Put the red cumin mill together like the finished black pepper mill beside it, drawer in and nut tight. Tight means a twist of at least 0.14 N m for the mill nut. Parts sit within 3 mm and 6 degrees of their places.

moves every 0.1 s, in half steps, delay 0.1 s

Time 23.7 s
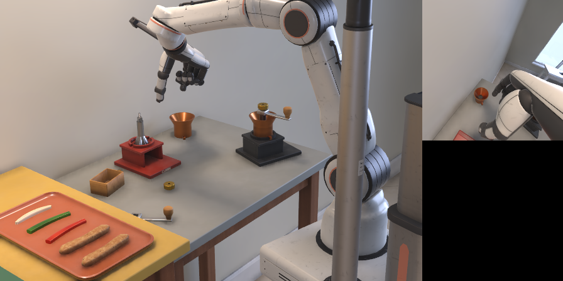C523 R471667732472594519557500582055t522513677i522617678m509562605r486557594l470555585e551592624

R554550582504476507500i500502500m500500501
R547562577506476506500m500500501r500500501l500500501
R541566571506478506500
R532564560505486504500
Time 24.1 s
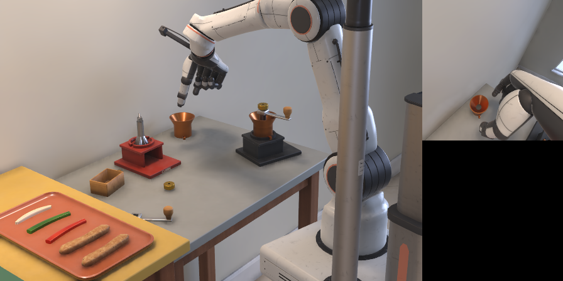C523 R480676747466593514541501591052t521516677i521617678m509562606r486557594l470555585e556591629

R522552548
R511528526504500502500
hold
hold
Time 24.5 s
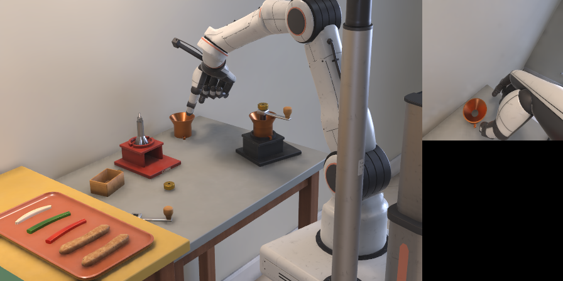C523 R485687758463592513535500594053t521516677i522617678m509562606r486557594l469555585e556594636

R499500498
R497506499500500500500
R488522500
R479538504
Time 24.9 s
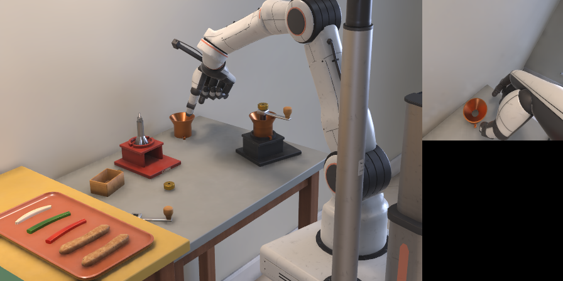C523 R485688758463592514535500594053t521516677i522617678m509562606r486557594l469555585e556594636

R474552507
R474552507
R474544507
R473532509
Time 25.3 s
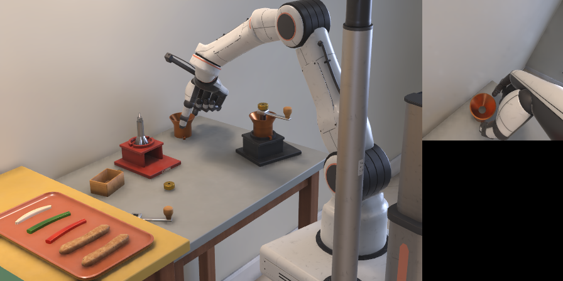C523 R479699759463592513535500594053t521516677i522617678m509562606r486557594l469555585e550598641

R477524509
R484518505
R494506501
hold
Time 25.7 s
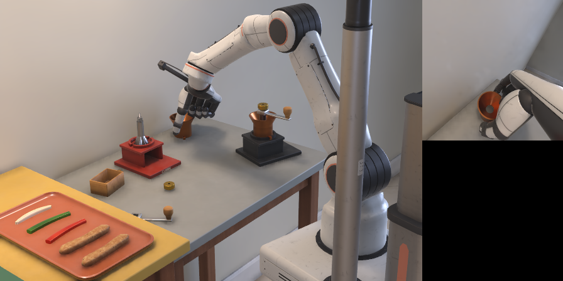C523 R474704761463592514535500594053t521516677i522617678m509562605r486557594l469555585e546602645

hold
R503502498t500504500i500496500
Rt500505500i500495500
Rt500505500i500495500
R503502498t500504500i500495500
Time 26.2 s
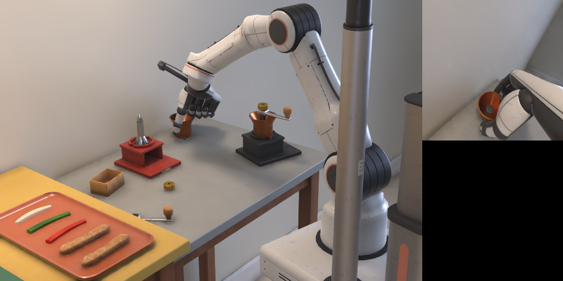C523 R474704761463592514535500594048t521519677i522614678m509562605r486557594l469555585e546602645

Rt500504500i500495500
Rt500504500i500495500
Rt500504500i500495500
Rt500504500i500495500
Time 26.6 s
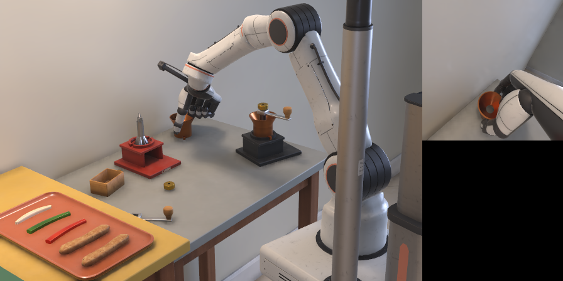C523 R474704761463592514535500594040t521524677i522608678m509562605r486557594l469555585e546602645

Rt500505500i500495500
Rt500500499i499495500
Rt500499500i499495500
Rt500504500i500497500
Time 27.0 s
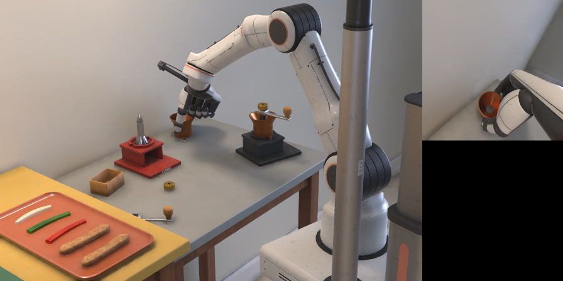C523 R474704761463592514535499594035t521526676i521603678m509562605r486557594l469555585e546602645

Rt501512499i502490498m500500497r500501497l501501497
Rt501520497i502483496m500500495r500500496l501501496
Rt501521496i502481495r500500496
Ri502481496m500500495r500500496l501501496
Rm500500496r500500496
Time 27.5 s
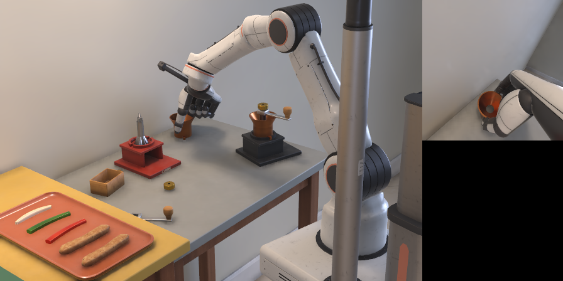C523 R474705761463592514535500594031t521529676i522600678m509562600r486557590l470556581e546602645

Rm500500496r500500496l501501497
Rm500500496r500501496l500501497
Rt502519497m500500496r500501496l500501497
R503494498m500500496r499501496l500501497
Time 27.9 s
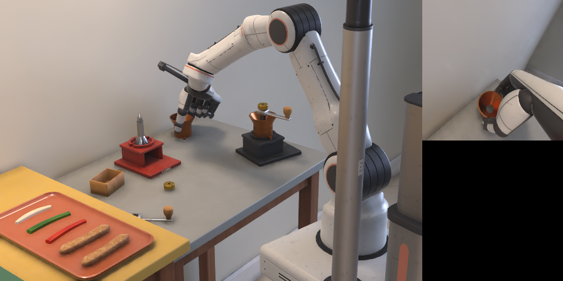C523 R474705761463592514535500594030t521529676i522601678m509562596r486557586l470557578e546602645

R505470497m500501496r499501496l500501497
R503438493500504500500
R504406479499518498500m500502498r500502498l500501498
R504396460497530495500
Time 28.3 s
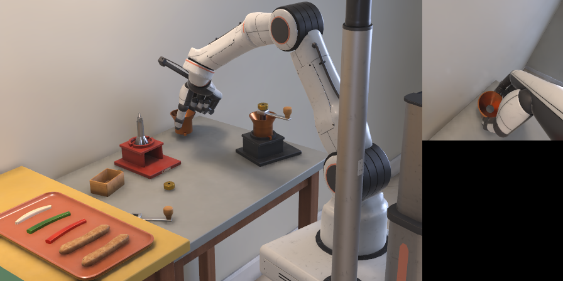C523 R475699761463592515536500593031t521530676i522601678m509563590r486559581l469559573e548600643

R501394448497534495500
R499398437498536497500r499502499
R493408431498538497500
R485414425498538497500
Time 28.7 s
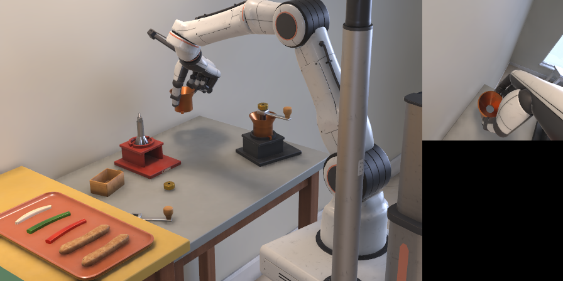C523 R476677750470593522558500581031t521530676i522601678m509564589r486560580l469560572e549595634

R470424420498538497500
R456436417499538498500
R437454419499538498500
R424472422500536500500
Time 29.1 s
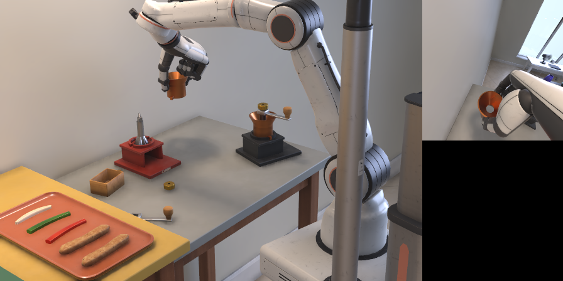C523 R472663736477593528577499564031t521530676i522601678m509564589r485561579l469560572e544596629

R414492424501538502500
R416508427503536501500
R429522433501524502500
R447528441501510502500
